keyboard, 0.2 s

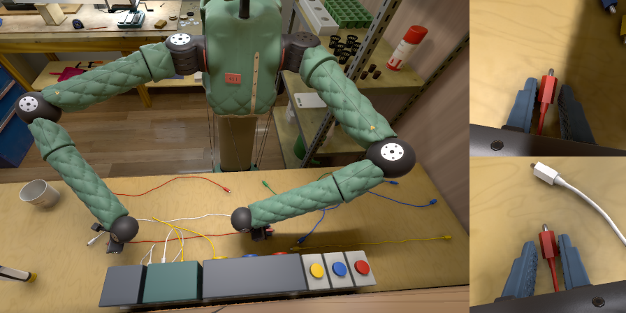R -492 931 207, -57 82 -4, -8 -1 100, 25. L 160 932 262, 57 82 5, 9 0 -100, 25. Base. Camera 1909, 1 82 57, 100 -2 0

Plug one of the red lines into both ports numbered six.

R> f1
